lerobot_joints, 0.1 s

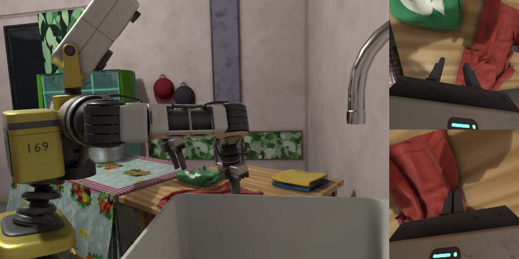R joints 87 15 -107 71 -95 68 59, 543 -64 29, 15 -1 -99, 0 -100 1, 2. L joints 75 49 -79 112 72 -82 -117, 459 171 107, 24 -10 -97, 0 -100 10, 44. Torso joints 308. Base. Camera -169 -877 400, 56 82 -12, 82 -56 -5
{"right_j1.pos": 87.3, "right_j2.pos": 14.9, "right_j3.pos": -107.3, "right_j4.pos": 71.2, "right_j5.pos": -94.7, "right_j6.pos": 67.8, "right_j7.pos": 58.9, "right_grip.pos": 2, "left_j1.pos": 75.5, "left_j2.pos": 49.0, "left_j3.pos": -78.7, "left_j4.pos": 111.7, "left_j5.pos": 71.6, "left_j6.pos": -82.0, "left_j7.pos": -117.4, "left_grip.pos": 40, "t1.pos": 308.3, "forward.pos": 0.0, "left.pos": 0.0, "turn_left.pos": 0.0}

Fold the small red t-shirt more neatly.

{"right_j1.pos": 88.0, "right_j2.pos": 14.4, "right_j3.pos": -106.8, "right_j4.pos": 71.2, "right_j5.pos": -94.3, "right_j6.pos": 68.6, "right_j7.pos": 59.1, "right_grip.pos": 0, "left_j1.pos": 75.5, "left_j2.pos": 49.0, "left_j3.pos": -78.7, "left_j4.pos": 111.7, "left_j5.pos": 71.6, "left_j6.pos": -82.1, "left_j7.pos": -117.4, "left_grip.pos": 40, "t1.pos": 308.3, "forward.pos": 0.0, "left.pos": 0.0, "turn_left.pos": 0.0}
